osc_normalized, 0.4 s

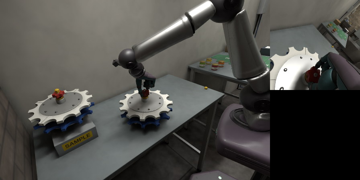R 500 110 1012, 1 0 -100, 1 -100 0, 21, tips 13 22 124, 15 71 125, 6 45 63, -10 43 56, -22 42 51. Base. Camera 128 619 1374, 57 -67 -48, -79 -61 -8

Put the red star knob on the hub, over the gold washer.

[-0.003, 0.001, 0.007, 0.000, -0.005, -0.018, 0.27, -0.008, -0.105, 0.006, -0.006, 0.114, 0.007, 0.000, -0.006, 0.026, 0.002, 0.003, 0.020, -0.003, -0.004, 0.017, 0.000, 0.000, 0.000]
